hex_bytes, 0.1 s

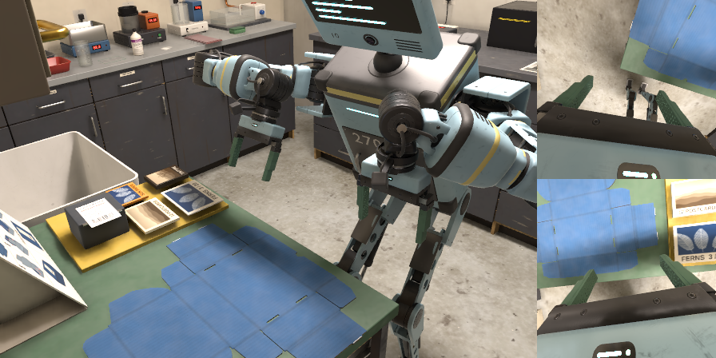R -74 534 1024, -33 88 -33, -72 0 70, 110. L 201 504 723, 0 100 0, -72 0 70, 110. Base. Camera 1562, -2 48 88, 100 5 0

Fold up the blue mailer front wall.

80080080080080080000080080080080080080000081E8857CD
